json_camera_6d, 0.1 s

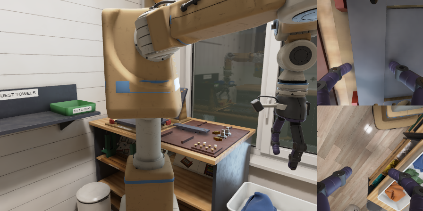R 304 122 507, 0 98 19, 10 -19 98, 61, tips 0 -39 146, 0 38 147. L -23 115 1475, -6 97 25, -76 -20 62, 63, tips 0 40 146, 0 -40 147. Base. Camera 1310, 0 -98 -19
{"right": {"position": [0.304, 0.122, 0.507], "rotation": [-0.995, -0.014, 0.095, 0.096, -0.190, 0.977], "gripper": 0.061, "thumb": [0.000, -0.039, 0.146], "index": [0.000, 0.038, 0.147]}, "left": {"position": [-0.023, 0.115, 1.475], "rotation": [-0.647, 0.156, -0.746, -0.760, -0.204, 0.617], "gripper": 0.063, "thumb": [0.000, 0.040, 0.146], "index": [0.000, -0.040, 0.147]}, "base": [0.000, 0.000, 0.000]}

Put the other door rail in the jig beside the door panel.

{"right": {"position": [0.304, 0.122, 0.507], "rotation": [-0.995, -0.013, 0.095, 0.096, -0.190, 0.977], "gripper": 0.061, "thumb": [0.000, -0.039, 0.146], "index": [0.000, 0.039, 0.147]}, "left": {"position": [-0.022, 0.096, 1.471], "rotation": [-0.654, 0.153, -0.741, -0.755, -0.205, 0.623], "gripper": 0.063, "thumb": [0.000, 0.040, 0.146], "index": [0.000, -0.040, 0.147]}, "base": [0.000, 0.000, 0.000]}
